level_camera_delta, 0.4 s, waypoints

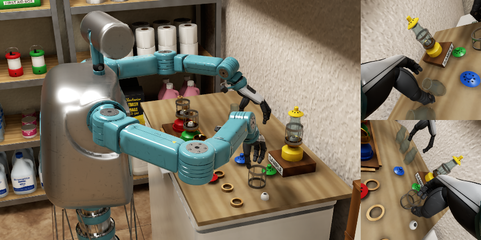R 225 831 1377, 0 100 0, 62 0 78, 34, tips 15 23 124, 21 71 125, 4 72 125. L 262 803 1649, -1 100 0, -97 -1 23, 76, tips 15 -1 125, 21 -92 126, 5 -92 126. Base. Camera 957, -1 44 90, 100 2 0

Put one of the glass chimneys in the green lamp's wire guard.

R535549444499501500501t500500500i500500500m500500500 L503503500500500499473t500486500i500515500m500513500 B500500500
